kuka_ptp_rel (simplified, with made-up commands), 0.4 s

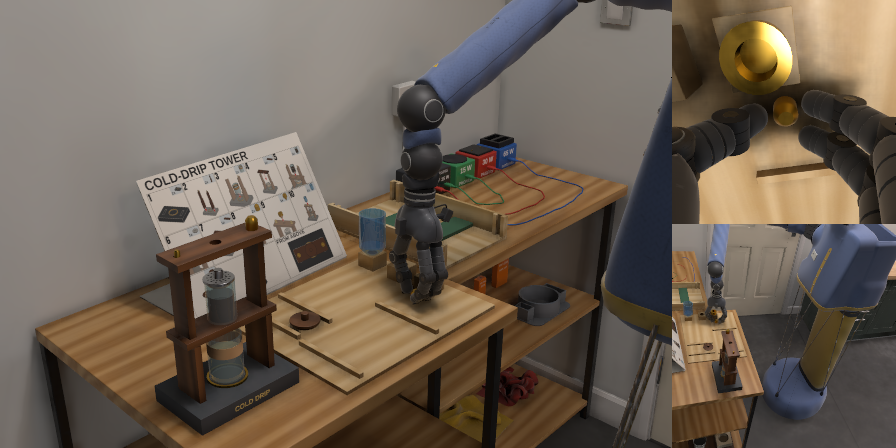R joints 91 36 -123 107 -55 -6 -6, 671 -174 814, -1 8 -100, -96 28 3, 25, tips 0 -25 177, 15 23 178, -15 23 178. Torso joints 806. Camera -163 981 1560, 62 -68 -39, -75 -66 -2

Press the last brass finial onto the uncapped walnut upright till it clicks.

PTP_REL {A1 -0.08, A2 -0.03, A3 0.01, A4 -0.06, A5 0.03, A6 -0.02, A7 -0.02}
GRIP(12.0)
SET_thumb({thumb_x 0.0, thumb_y 8.5, thumb_z 0.2})
SET_index({index_x 0.0, index_y -6.0, index_z 0.0})
SET_middle({middle_x 0.0, middle_y -6.8, middle_z 0.0})
